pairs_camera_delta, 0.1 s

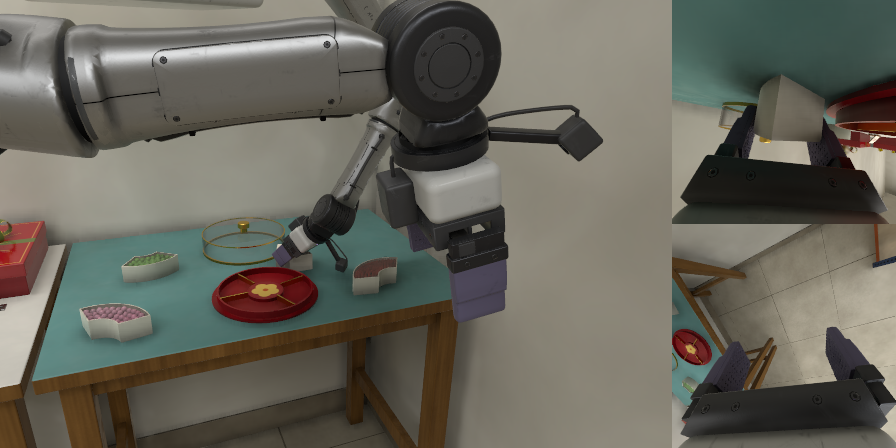R 97 34 416, 20 85 49, 19 46 -87, 94. L -111 68 1182, -62 51 60, -53 30 -79, 62. Base. Camera 1317, 1 -94 -35

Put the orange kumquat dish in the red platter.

L: position x=+1 y=-9 z=-4 grip=-5 | base forward=+0 left=+0 turn_left=+0.0
